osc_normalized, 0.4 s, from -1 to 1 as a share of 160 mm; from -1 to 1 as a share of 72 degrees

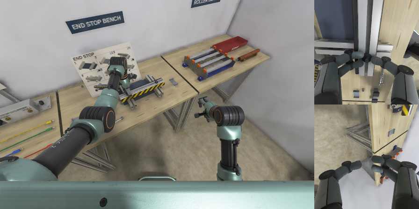R 482 -248 1037, 64 -2 -77, 74 31 60, 20, tips 0 -19 130, 12 18 130, -12 18 131. L 654 195 961, 0 0 -100, -87 -50 0, 14, tips 0 18 130, 12 -14 131, -12 -14 132. Base. Head 0 54. Camera 127 0 1572, 58 0 -81, 0 -100 0

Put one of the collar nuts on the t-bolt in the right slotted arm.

[0.000, 0.000, 0.000, 0.000, 0.000, 0.000, 0.68, 0.000, 0.000, 0.000, 0.000, 0.000, 0.000, 0.000, 0.000, 0.000, -0.008, 0.008, 0.135, 0.000, -0.010, 0.003, 0.48, 0.000, 0.033, -0.006, 0.000, -0.054, -0.006, 0.000, -0.054, -0.006, 0.000, 0.000, 0.000, 0.000, 0.000]
